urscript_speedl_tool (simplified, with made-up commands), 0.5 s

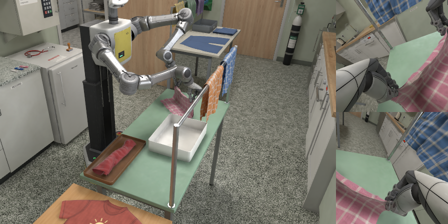R 198 898 1661, -7 100 -3, 92 8 37, 0, tips 16 38 135, 26 52 135, 8 55 137, -12 51 132. L 104 897 1893, -7 100 -2, -99 -8 -13, 0, tips 17 -41 135, 25 -53 135, 6 -53 135, -12 -51 131. Base. Camera 1847, 2 51 86, 100 -4 0

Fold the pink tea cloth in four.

right: speedl(in_tool([0.000, 0.098, 0.079, 0.10, 0.00, 0.00]), a=5)
right: rq_move(255)
right: set_thumb([0.000, 0.000, 0.000])
right: set_index([0.000, 0.000, 0.000])
right: set_middle([0.000, 0.000, 0.000])
right: set_ring([0.000, 0.000, 0.000])
left: speedl(in_tool([-0.025, -0.094, 0.079, -0.10, 0.02, -0.09]), a=5)
left: rq_move(255)
left: set_thumb([0.000, 0.000, 0.000])
left: set_index([0.000, 0.000, 0.000])
left: set_middle([0.000, 0.000, 0.000])
left: set_ring([0.000, 0.000, 0.000])
set_base([0.000, 0.000, 0.000])
